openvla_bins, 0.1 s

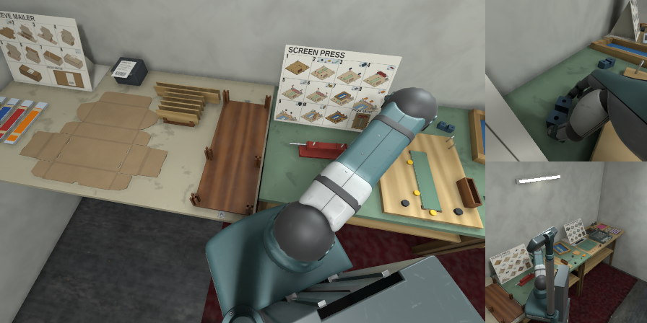R 640 -194 999, -6 -13 99, 100 -8 5, 34, tips 15 13 124, 15 79 125, 6 44 72. Base. Camera 766, 0 -50 -87

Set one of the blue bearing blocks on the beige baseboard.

128 128 128 128 128 128 49 128 128 128 128 128 128 128 128 127 128 128 128
